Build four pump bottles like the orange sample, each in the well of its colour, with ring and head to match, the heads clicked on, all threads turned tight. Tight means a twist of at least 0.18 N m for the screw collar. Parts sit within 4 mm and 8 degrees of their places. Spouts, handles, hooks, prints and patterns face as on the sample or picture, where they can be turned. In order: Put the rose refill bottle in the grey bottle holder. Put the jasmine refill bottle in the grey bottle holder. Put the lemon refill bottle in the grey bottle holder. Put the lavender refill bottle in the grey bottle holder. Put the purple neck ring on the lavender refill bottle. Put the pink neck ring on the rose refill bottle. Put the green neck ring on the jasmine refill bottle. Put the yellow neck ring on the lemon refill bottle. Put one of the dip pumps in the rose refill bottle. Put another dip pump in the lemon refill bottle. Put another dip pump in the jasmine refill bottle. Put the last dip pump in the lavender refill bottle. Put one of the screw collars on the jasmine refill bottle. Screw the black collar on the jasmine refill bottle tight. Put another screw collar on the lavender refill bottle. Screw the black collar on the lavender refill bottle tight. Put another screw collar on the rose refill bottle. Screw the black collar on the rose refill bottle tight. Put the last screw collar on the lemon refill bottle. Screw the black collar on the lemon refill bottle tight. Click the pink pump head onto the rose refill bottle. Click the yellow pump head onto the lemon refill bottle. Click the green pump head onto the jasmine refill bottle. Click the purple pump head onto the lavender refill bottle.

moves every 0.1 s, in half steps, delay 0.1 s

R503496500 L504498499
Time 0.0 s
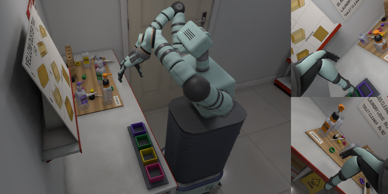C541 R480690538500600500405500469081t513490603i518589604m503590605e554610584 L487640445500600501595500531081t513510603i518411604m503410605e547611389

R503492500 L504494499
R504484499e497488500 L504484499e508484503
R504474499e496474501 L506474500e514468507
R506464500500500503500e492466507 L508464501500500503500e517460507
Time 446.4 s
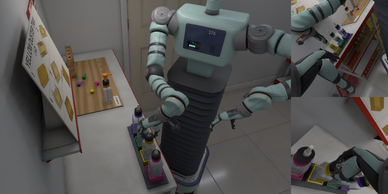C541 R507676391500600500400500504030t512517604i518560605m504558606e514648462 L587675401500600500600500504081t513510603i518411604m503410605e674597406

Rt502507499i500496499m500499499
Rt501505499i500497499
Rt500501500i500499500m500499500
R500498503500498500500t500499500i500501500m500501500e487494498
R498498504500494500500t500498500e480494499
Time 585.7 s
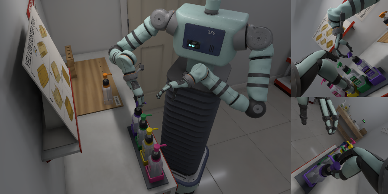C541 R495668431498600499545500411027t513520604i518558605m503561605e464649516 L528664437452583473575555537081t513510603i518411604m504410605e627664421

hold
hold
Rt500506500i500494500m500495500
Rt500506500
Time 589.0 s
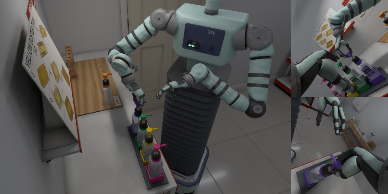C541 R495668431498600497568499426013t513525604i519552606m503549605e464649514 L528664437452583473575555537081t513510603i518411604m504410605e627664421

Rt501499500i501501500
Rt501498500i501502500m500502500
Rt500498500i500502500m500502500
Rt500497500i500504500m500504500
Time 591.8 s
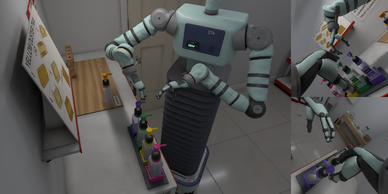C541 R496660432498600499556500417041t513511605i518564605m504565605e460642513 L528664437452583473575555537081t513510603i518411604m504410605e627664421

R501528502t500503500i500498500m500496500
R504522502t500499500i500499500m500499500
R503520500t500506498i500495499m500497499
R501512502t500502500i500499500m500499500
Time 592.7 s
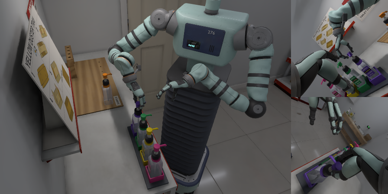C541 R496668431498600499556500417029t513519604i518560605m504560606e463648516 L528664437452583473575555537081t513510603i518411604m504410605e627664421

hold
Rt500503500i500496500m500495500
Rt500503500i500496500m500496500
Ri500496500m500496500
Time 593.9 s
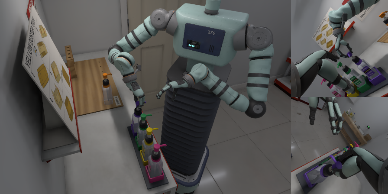C541 R496668431498600499556500417015t513525604i517553605m503552605e463648516 L528664437452583473575555537081t513510603i518411604m504410605e627664421

R503496500500502500500
R503496500500510500500t501516495
R504496502500520500500
R503496503500524500500e507510505
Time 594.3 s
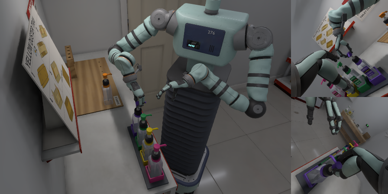C541 R496668431498600499552500414015t513525604i518552605m503552605e463648516 L528664437452583473575555537081t513510603i518411604m504410605e627664421

R501496502500522500500
R503496500498514501500
Rt503517494
Rt504519493i499488496m501493497
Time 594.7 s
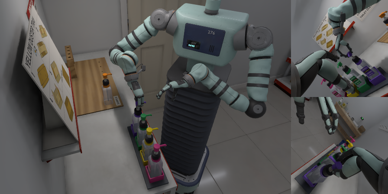C541 R496668431497600499540500408015t511525604i518552605m503552605e464650517 L528664437452583473575555537081t513510603i518411604m504410605e627664421

Rt505521492i498486495m501492496
Rt504517494i499489496m500494497
Rt501505499i499496499m500498499
Rt499499500i501500500m499500500
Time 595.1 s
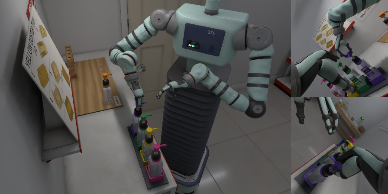C541 R496668431497600499540500408015t512525604i518553605m503552605e464650517 L528664437452583473575555537081t513510603i518411604m504410605e627664421

Rt499498500i500501500m500501500
Rt500498500i500502500m500502500
Rt500498500i500502500m500503500
Rt500495500i500506500m500507500
Rt501495500i500506500
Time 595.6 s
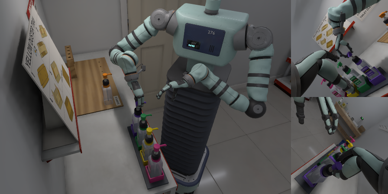C541 R496668431497600499540500408020t511522604i518555605m503555605e464650517 L528664437452583473575555537081t513510603i518411604m504410605e627664421

Rt501497500
Ri499502500
hold
hold
hold
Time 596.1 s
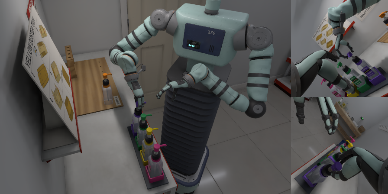C541 R496668431497600499540500408030t512518604i518561605m503561605e464650517 L528664437452583473575555537081t513510603i518411604m504410605e627664421

R503478503t501494500i500506500m500506500
R504454505t501489500i500511500m500511500
R508438512t500484500i500516500m500516500
R511428519t500484500i500515500m500515500
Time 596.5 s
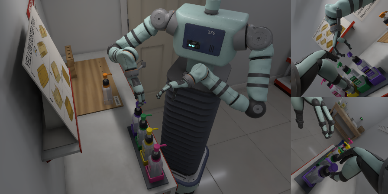C541 R496662432497600499540500408044t513512604i518568605m503568606e462647516 L528664437452583473575555537081t513510603i518411604m504410605e627664421

R518426530
R522432537502500499500i500505500e477454501
R518446532
R514460525
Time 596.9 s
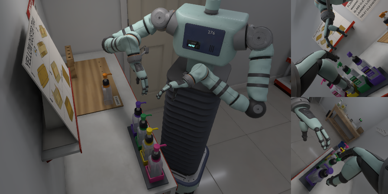C541 R499647438497600499540500408069t513498604i518580605m503580606e456636515 L528664437452583473575555536081t513510603i518411604m504410605e627664421

R509478513
hold
R503496500
hold
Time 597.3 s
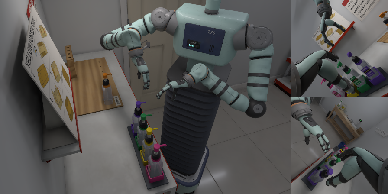C541 R500643441498600499540500408070t513498604i518580605m503580605e454631516 L528664437452583473575555537081t513510603i518411604m504410605e627664421

hold
hold
hold
hold
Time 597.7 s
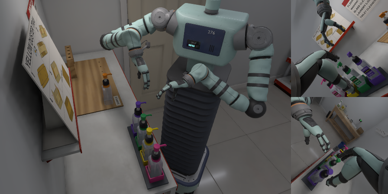C541 R501643440498600499540500408070t513498604i518580605m503580605e454631516 L528664437452583473575555537081t513510603i518411604m504410605e627664421

hold
hold
hold
hold
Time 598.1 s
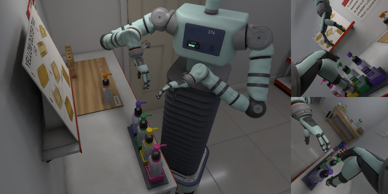C541 R500643440498600499540500408070t513498604i518580605m503580605e454631516 L528664437452583473575555537081t513510603i518411604m504410605e627664421

done
